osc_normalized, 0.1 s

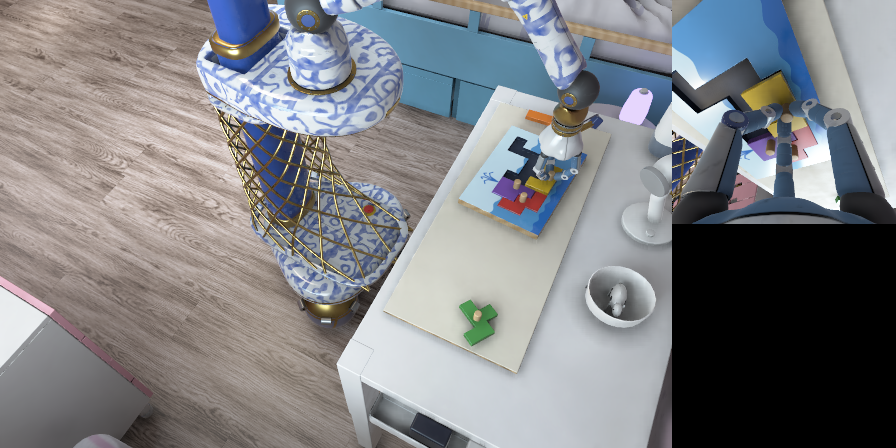R 587 142 745, 1 3 -100, 53 -85 -2, 9, tips 0 -10 146, 14 8 146, -10 6 146. Base. Camera 720 -752 1729, -39 43 -81, 82 57 -10

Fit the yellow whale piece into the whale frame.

[0.001, -0.003, -0.012, -0.014, 0.002, 0.000, 1.00, 0.000, 0.000, 0.000, 0.000, 0.000, 0.000, 0.000, 0.000, 0.000, 0.000, 0.000, 0.000]
